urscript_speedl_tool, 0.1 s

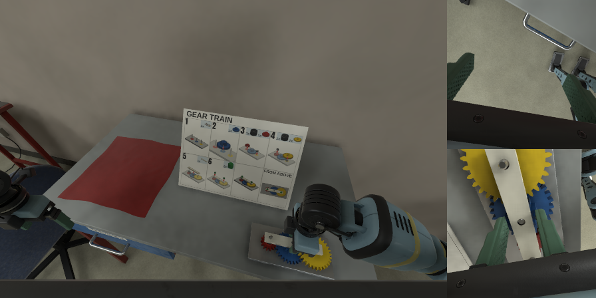R 200 562 187, 0 100 0, -25 0 -97, 34. L -493 519 218, 0 100 -1, 100 0 0, 110. Base. Head 0 45. Camera 1428, 0 71 71, 100 0 0

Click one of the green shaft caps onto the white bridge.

speedl(in_tool([0.037, -0.021, -0.137, -0.01, 0.00, 0.44]), a=5) # right
rq_move(175) # right
speedl(in_tool([0.000, 0.000, 0.000, 0.00, 0.00, 0.00]), a=5) # left
rq_move(0) # left
set_base([0.000, 0.000, 0.00])
set_head([0.00, 0.00])
